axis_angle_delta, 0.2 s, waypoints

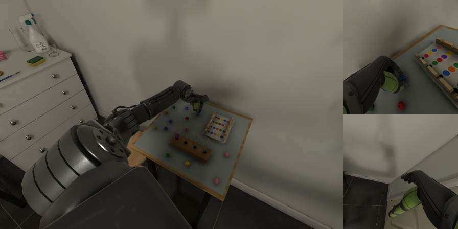R 465 -266 395, 0 0 -100, 100 0 0, 96, tips 15 -12 123, 21 106 124, 4 106 125, -13 107 122, -28 104 102. L 568 460 19, 4 -15 -99, -96 -26 1, 9, tips 15 -29 124, 15 -63 125, 7 -43 74, -9 -40 66, -21 -39 59. Base. Head 51 46. Camera 73 64 635, 43 55 -72, 78 -62 0

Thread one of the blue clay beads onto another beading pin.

right position: 0.0 0.0 0.0; rotation: 0.35 -0.93 0.07 0.1
left position: 0.0 0.0 -0.5; rotation: -0.99 0.02 0.15 0.3; gripper: 0.5; thumb: 0.0 -0.2 0.0; index: 0.0 0.3 0.0; middle: -0.1 0.0 0.0; ring: 0.0 0.1 0.0; little: 0.0 0.0 0.0
base: 0.0 0.0 0.0
head: -0.1 0.0
